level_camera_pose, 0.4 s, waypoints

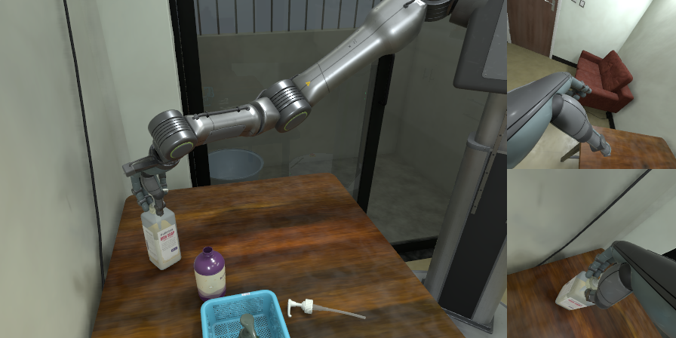R -255 475 681, 0 100 1, -71 0 70, 26, tips 11 34 147, 26 72 148, 5 84 150, -15 73 144, -33 75 130. L 588 318 91, -79 52 -32, -42 -8 91, 114, tips 18 13 147, 25 -124 148, 5 -124 149, -15 -125 145, -33 -123 122. Camera 647, -1 48 88, 100 2 0
R436619420500600501429500570026t500500500i500500500m500500500r500500500l500500500 L647580273421552468458492591114t500500500i500500500m500500500r500500500l500500500

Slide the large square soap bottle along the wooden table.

R436619420500600501429500570067t508477501i499524502m500515499r501522500l500521500
